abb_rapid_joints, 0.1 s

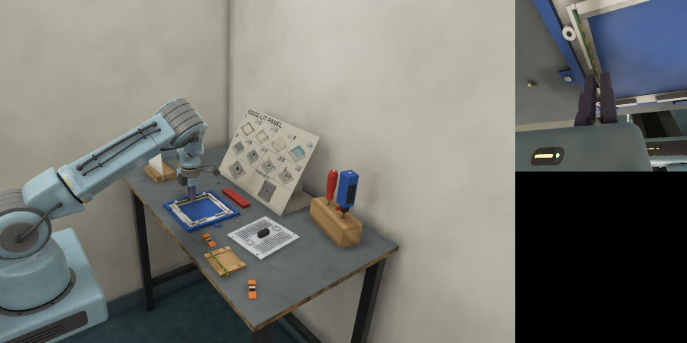R joints 2 65 48 89 -74 63 -131, 581 255 826, 1 0 -100, 0 -100 0, 7. Torso joints 529. Base. Camera 71 -796 1481, 55 72 -43, 81 -59 4
MoveAbsJ [1.7,64.6,48.4,88.5,-74.2,63.0,-130.8], vmax, fine, tool0;
g_MoveTo 6.7;
Set_torso [529.5];
Set_base [0.0,0.0,0.0];

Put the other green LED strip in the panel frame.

MoveAbsJ [2.5,62.9,49.0,90.3,-74.4,61.9,-131.1], vmax, fine, tool0;
g_MoveTo 8.4;
